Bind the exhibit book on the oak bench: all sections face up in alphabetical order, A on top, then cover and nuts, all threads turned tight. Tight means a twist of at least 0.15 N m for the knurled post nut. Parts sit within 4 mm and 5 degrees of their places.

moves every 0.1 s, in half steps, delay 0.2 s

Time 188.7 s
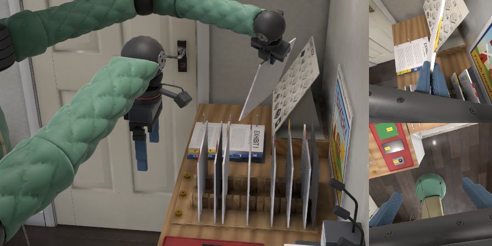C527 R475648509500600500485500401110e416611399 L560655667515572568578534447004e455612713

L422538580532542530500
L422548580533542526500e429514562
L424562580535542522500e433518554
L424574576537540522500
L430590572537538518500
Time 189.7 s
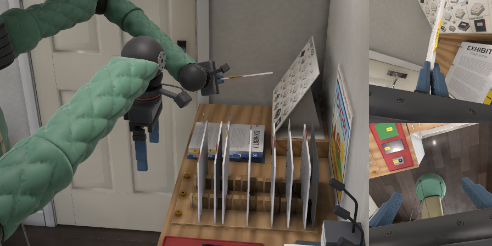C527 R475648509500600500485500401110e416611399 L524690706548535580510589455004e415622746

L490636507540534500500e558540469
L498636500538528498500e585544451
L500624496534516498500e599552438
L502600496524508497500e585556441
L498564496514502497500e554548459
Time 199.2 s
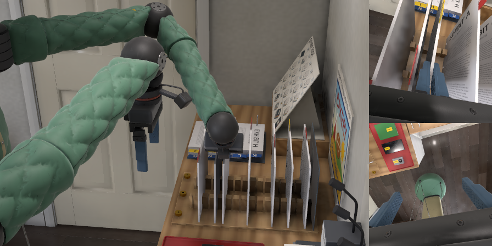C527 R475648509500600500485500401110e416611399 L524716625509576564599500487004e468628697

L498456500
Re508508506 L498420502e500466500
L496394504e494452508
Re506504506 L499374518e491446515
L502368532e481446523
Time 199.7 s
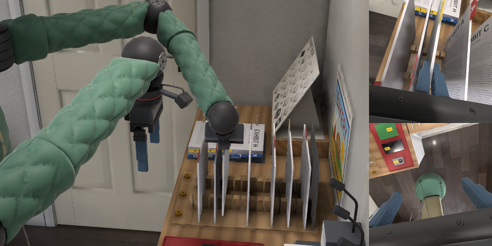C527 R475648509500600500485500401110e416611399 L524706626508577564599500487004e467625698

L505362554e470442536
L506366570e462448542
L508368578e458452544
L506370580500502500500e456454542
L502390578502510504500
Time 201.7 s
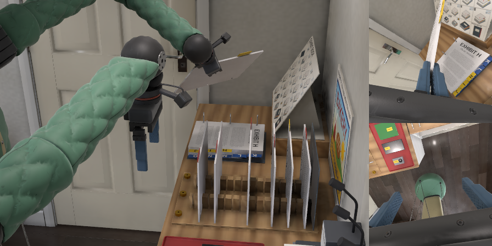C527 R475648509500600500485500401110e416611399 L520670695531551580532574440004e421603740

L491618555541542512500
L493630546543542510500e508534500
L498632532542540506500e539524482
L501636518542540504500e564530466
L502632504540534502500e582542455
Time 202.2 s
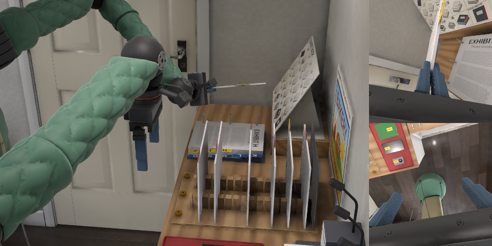C527 R475648509500600500485500401110e416611399 L519700710557527578504593464004e413617746

L500632498536528498500e589558445
L500616496530516496500
L498604496524508497500
L498572496516504497500
L496540496e529544474
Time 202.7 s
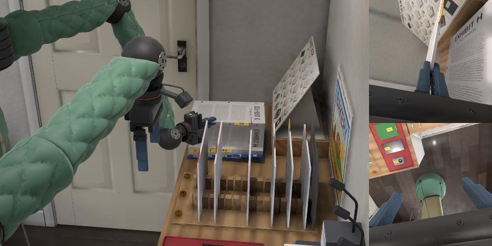C527 R475648509500600500485500401110e416611399 L520733712574504567500600495004e429628737

L496514498
hold
hold
hold
L500496498504500498500
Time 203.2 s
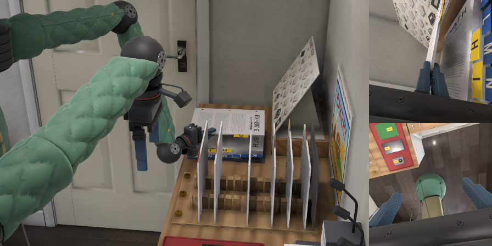C527 R475647509500600500485500401110e416611399 L519741712575501566500600499004e435636732

hold
hold
Le502510498
hold
L498494498e492516504
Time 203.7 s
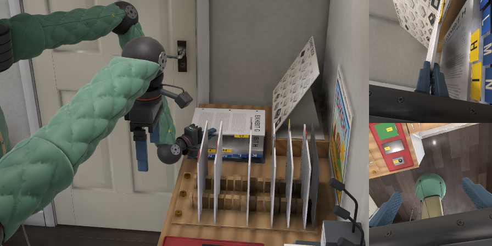C527 R475648509500600500485500401110e416611399 L520741712575500566500600500004e436636732

L500494494500502498500e494516502
L498498496e494518502
L500504496500502500500e500518498
L500512498498502500500e502522496
L498518498496502498500e500528496
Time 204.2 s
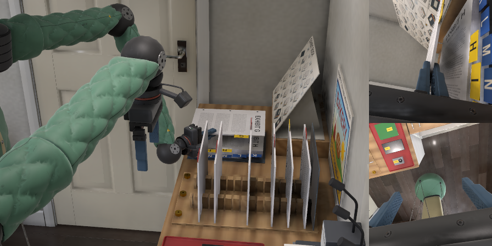C527 R475648509500600500485500401110e416611399 L520742711576501565500600499004e432639734

L498528500494500498500e498534496
L498530500492500500500e496538496
L498524500494500500500e498530496
L496514498e500522496
Le506514494
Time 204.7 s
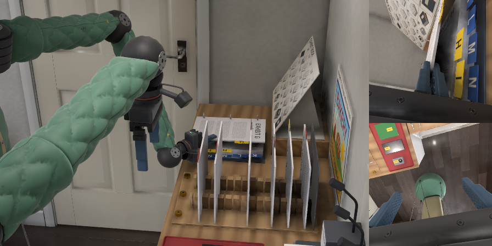C527 R475648509500600500485500401110e416611399 L520749711576506565499600493004e429645736

hold
hold
hold
L498496500
L498496500500500500512
hold
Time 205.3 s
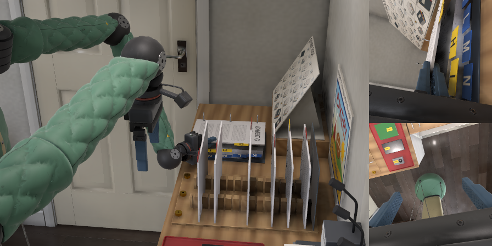C527 R475648509500600500485500401110e416611399 L520751711576506565499600492004e427648736

L498496498e502512496
hold
hold
L498496498
Le500512498
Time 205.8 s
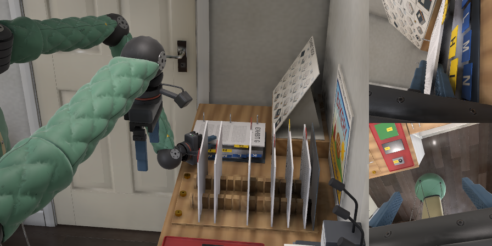C527 R475648509500600500485500401110e416611399 L520751711576507565499600492017e426648737

L492496494496500500500
L481494487490500501500e484514507
L467494474482500503500e471510516
L454494464476500503500
L446490459470500504500
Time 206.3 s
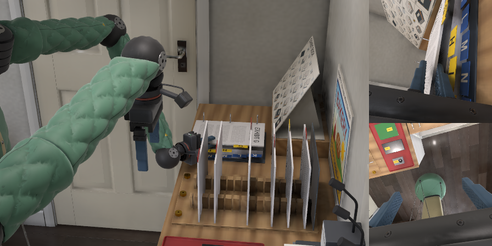C527 R475648509500600500485500401110e416611399 L518751710576510564498599487016e424650738

L446484457468500504500
L454466464466500506500
L467448476464500506500
L479420485460496506500
L484400493454490507500
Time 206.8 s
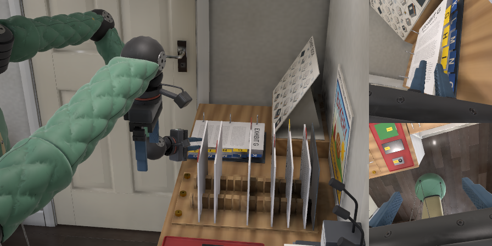C527 R475648509500600500485500401110e416611399 L506747701575530559494592461016e413647745

L490388497452478503500
L494392496454468501500
L509402483460458498500e510474499
L526404469462452498500
L551408443464450494500
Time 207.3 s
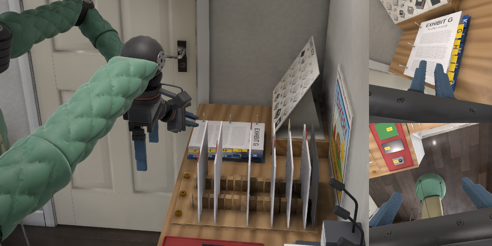C527 R475647509500600500485500401110e416611399 L503722699564555554502569428016e395635754

L566412422466450492497
L577416408469450488500
L581416399469450486500
L581434399471450482500e632498423
L581452401471450480500
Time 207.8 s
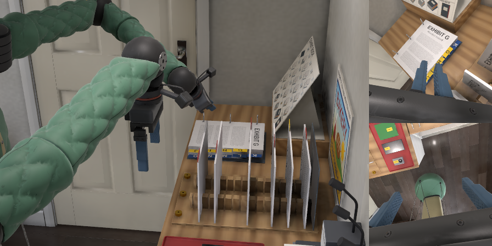C527 R475648509500600500485500401110e416611399 L518701682543569558540543419013e413632747

L586470397473450475500
L588488397477450475500
L590498395481448475500e622526385
L590502393485446477500
L592506391491446480500
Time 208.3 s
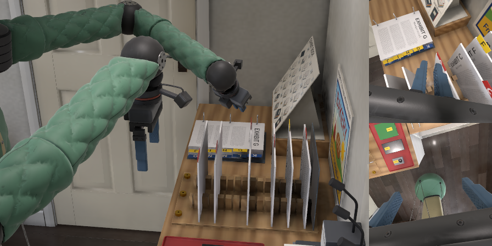C527 R475648509500600500485500401110e416611399 L541693656531576558578514439013e443634726

L592516391495448486500
L588522395498456492500e601532334
L583526399500466496500e587528333
L566518420502478498500e564522358
L545514445500490498500e542520396
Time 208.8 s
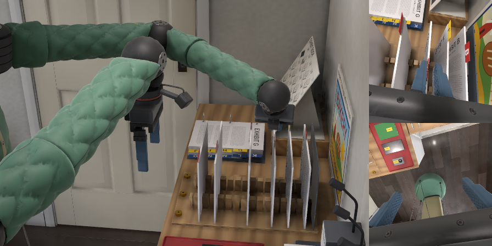C527 R475648509500600500485500401110e416611399 L565697629513577563598501479013e469642692

L523504477500496498500e523510439
L508500494500500498500
hold
hold
hold
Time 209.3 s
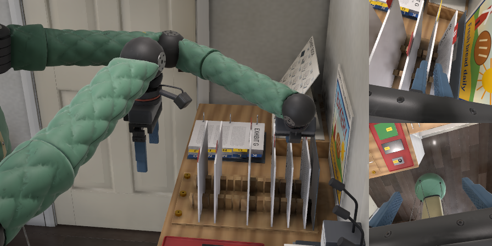C527 R475648509500600500485500401110e416611399 L573700618508576564599500488013e478644672

hold
L498498502
L498498502
hold
hold
L498508502
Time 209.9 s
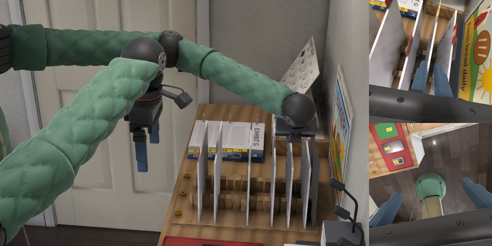C527 R475648509500600500485500401110e416611399 L574701618509576564599500487013e478644672

L498522502
L498540502
L498552500
L496556500
L496546502e505522474
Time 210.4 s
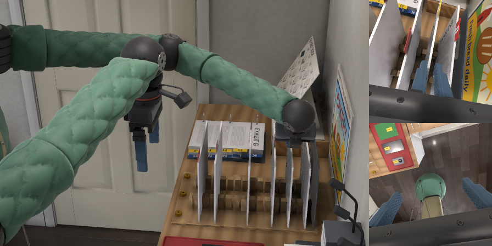C527 R475648509500600500485500401110e416611399 L574707619508576564599500487013e478647672

L496530504e505514476
L498516502
hold
hold
hold
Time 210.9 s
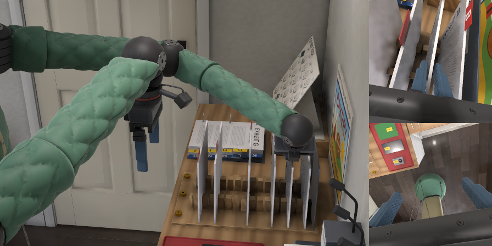C527 R475648509500600500485500401110e416611399 L574716619508576564599500487013e477651670

L496496500500500500487
hold
hold
hold
hold
hold
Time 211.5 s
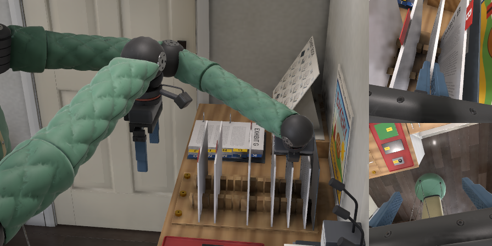C527 R475648509500600500485500401110e416611399 L574716619508576564599500487004e477651670

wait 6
L496478502
L496454502
L498418502
L498394506e510458493
L499372518e510432501
L502366536e505424512
L505364556e499434518
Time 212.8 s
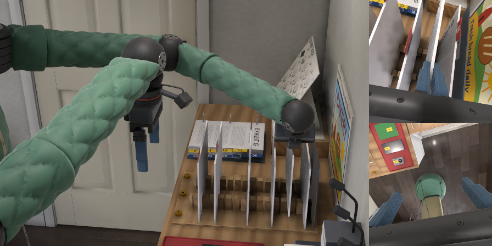C527 R475648509500600500485500401110e416611399 L574703619508577564599500487004e478646673

L506366570e491444525
L506366578e491438525
L503372582500502502500
L487394585502512506500
L469420584503522510500
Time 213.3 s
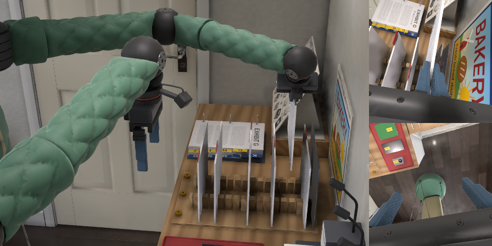C527 R475647509500600500485500401110e416610399 L575669633509577564599500487004e475627683

L447456585507534520500e460476568
L431482588510540530500e448482577
L423502584516544535500e450490571
L424512582518544537500e449496565
L428516576522542535500
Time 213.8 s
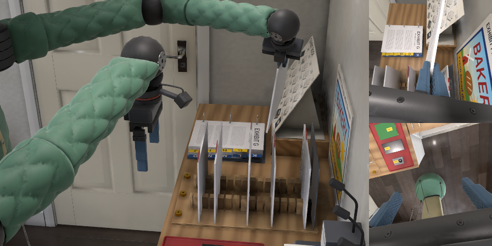C527 R475648509500600500485500401110e416611399 L567653655513576564593514465004e463617704

L428522578524542535500
L428524576528542533500
L428530578530542532500
L428536578532542528500e437504556
L430546578533542526500e437506552
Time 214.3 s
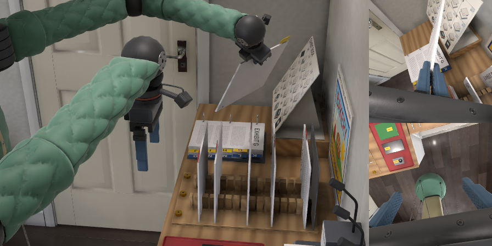C527 R475648509500600500485500401110e416611399 L548659676517567572564548440004e446617724

L430560578537540524500
L432576574537540522500
L436592570537538518500
L440602567537538514500
L447614559539538510500e450534529
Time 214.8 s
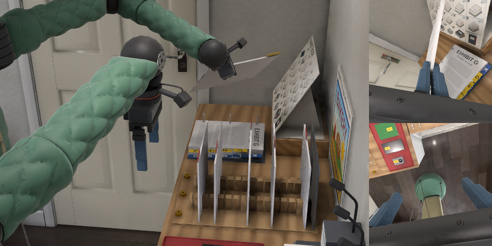C527 R475648509500600500485500401110e416611399 L532673696534548581527577442004e425620740

L455622551541540510500e463534518
L472626532540538506500e492532504
L481634521540538504500e518534491
L492636506540534500500e554538471
L498636500538526498500e576548458
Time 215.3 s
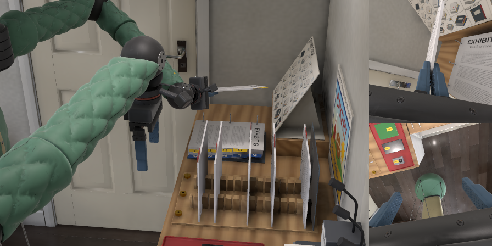C527 R475647509500600500485500401110e416611399 L520703711559525577503595468004e410629748

L502624496532516496500e591554445
L502602496524508497500e581556445
L500566496516504499500e556546459
L496532498e525534479
L494508500e515516487
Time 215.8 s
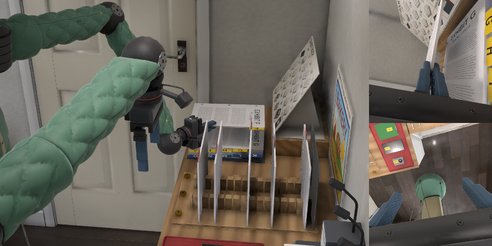C527 R475648509500600500485500401110e416611399 L520736712574502567500600497004e424640740

Le513510489
L500494498502500498500
L500496498
hold
L498494498502500498500
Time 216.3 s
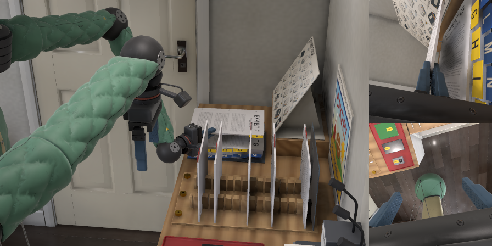C527 R475647509500600500485500401110e416611399 L519741712575501566499600499004e426643738

L498494496e500514498
L498492496502502498500e496516500
L498492496e496516500
L500494496502502498500e500514498
L500500496500502498500e502516496
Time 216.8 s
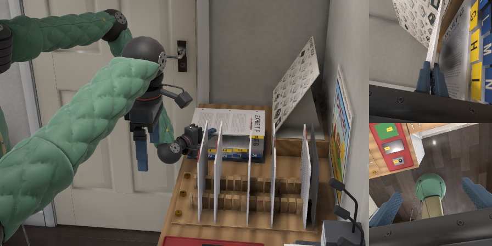C527 R475648509500600500485500401110e416611399 L520741711575501566500600500004e425645739

L500506498e502516496
L498512498498500498500e504520494
L498522498494500500500
L498526498492500500500
L498522500494500500500
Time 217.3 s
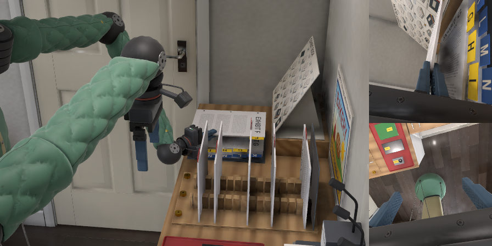C527 R475648509500600500485500401110e416611399 L520743711576501565500600498004e422648739

L498514500496500498500
L498506498
hold
hold
hold
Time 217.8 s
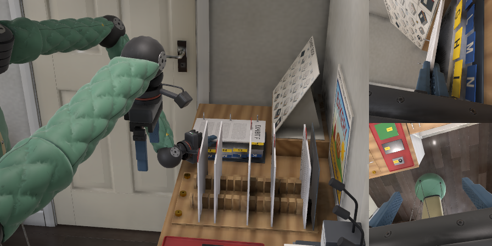C527 R475648509500600500485500401110e416611399 L520749711576506565499600492004e423651739

hold
hold
L498492498
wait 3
L498496498500500500515
hold
L498496496
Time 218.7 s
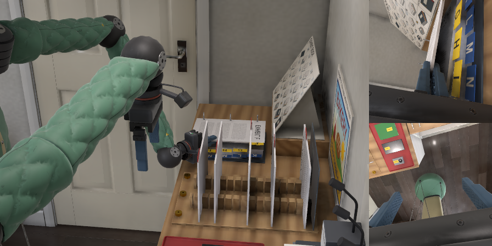C527 R475648509500600500485500401110e416611399 L520749711576506565499600492004e423650739

hold
hold
L498496500
L494496496498500500500
L487494491494500500500
L473494479486500503500
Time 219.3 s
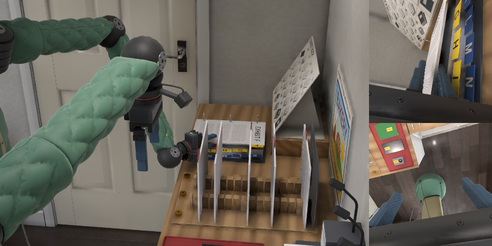C527 R475648509500600500485500401110e416611399 L520749711576506565499600492020e423651738

L458494468478500503500
L448494461472500504500
L446490459470500504500e479484515
L452476463468500506500
L462458470466500506500
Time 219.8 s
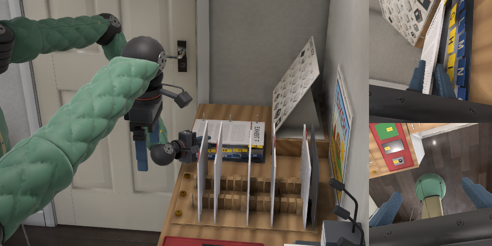C527 R475648509500600500485500401110e416611399 L513749706576517563497597477019e418649742

L473436481462498506500
L481414489458494504500
L488402495456486504500
L492398496456476502500
L494402492458466500497
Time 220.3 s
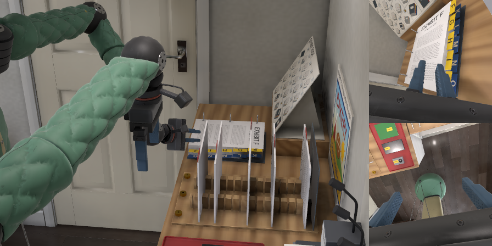C527 R475648509500600500485500401110e416611399 L504737699573540555493585448019e403640750

L495412482462458498500
L498416464464452496500
L499420444466452494500e559490479
L500418428467450490500e575490472
L499416418469450488500e582490467
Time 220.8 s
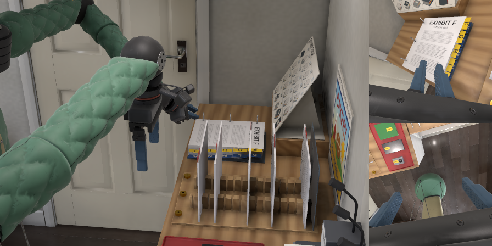C527 R475648509500600500485500401110e416611399 L503714695556561556514560421016e396633754

L499426414469450486500
L501436412471450482497
L503456412473450479500
L503476414475452479500
L505490412477450477500e593516443
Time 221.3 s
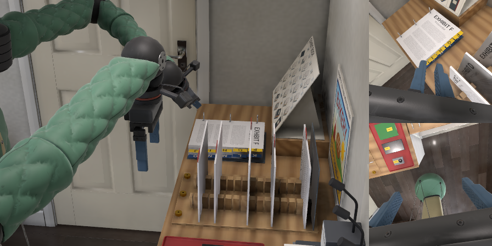C527 R475648509500600500485500401110e416611399 L503696676539572558554533423016e413630747

L503496412481450475500e591516441
L503502406485448477500e602522424
L501508404491446482500e609518412
L500518400495448488500e613500404
L500524394498452492500e616480389
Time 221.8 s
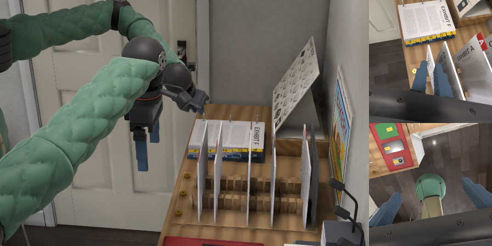C527 R475648509500600500485500401110e416611399 L505693653528576558587506451013e434634734

L501524406500462498500e597480401
L500520428500476500500e572480420
L498514456500488500500e545490445
L497504482e524494469
hold
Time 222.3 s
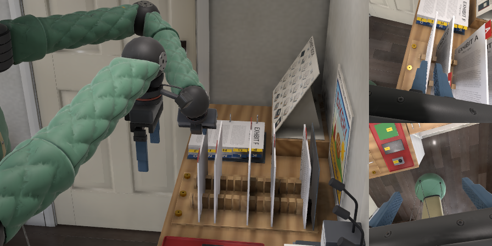C527 R475648509500600500485500401110e416611399 L505700630509576564599500485013e457630711

hold
hold
hold
hold
L498500500
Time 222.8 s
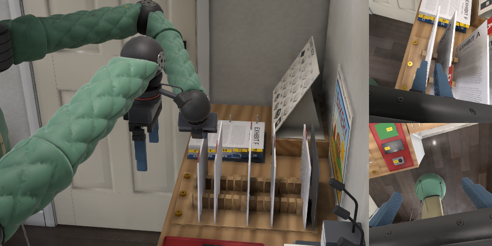C527 R475647509500600500485500401110e416611399 L505700627509576564599500487013e460629708

hold
hold
hold
L498508500e509502487
L498520498e513496483
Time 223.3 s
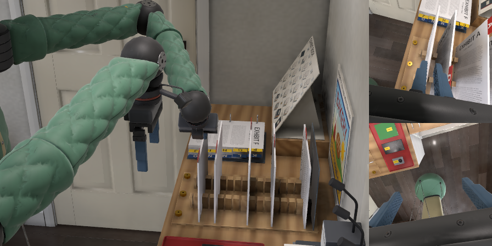C527 R475648509500600500485500401110e416611399 L505701628509576564599500487013e459629708

L498538498e519480477
L498552500e524474469
L498552500e521488473
L498546498e515514479
L498528500498498500500e509516487
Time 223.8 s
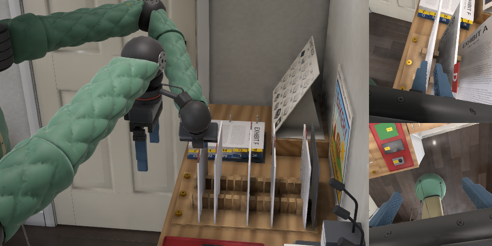C527 R475648509500600500485500401110e416611399 L506710628509576564599500487013e462626706

L498516500e507514490
Le507508490
hold
hold
L496498500500500500487
